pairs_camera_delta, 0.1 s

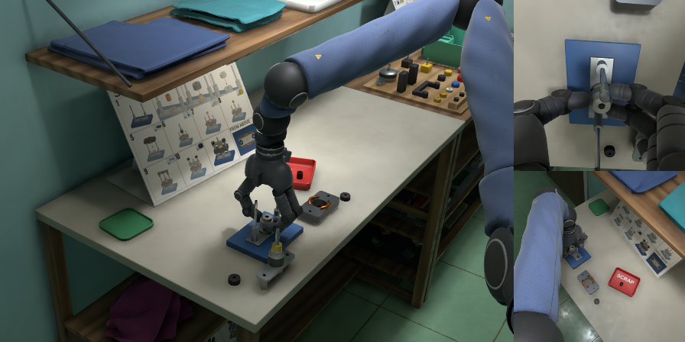R 20 118 1504, -4 86 50, 81 32 -49, 20, tips 0 -22 157, 15 20 160, -15 19 160. Base. Camera 904, 3 -86 -50

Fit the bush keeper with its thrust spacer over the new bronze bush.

position x=+0 y=+2 z=+1 grip=-15 thumb thumb_x=+0 thumb_y=+6 thumb_z=-3 index index_x=+0 index_y=-6 index_z=-3 middle middle_x=+0 middle_y=-6 middle_z=-2 | base forward=+0 left=+0 turn_left=+0.0
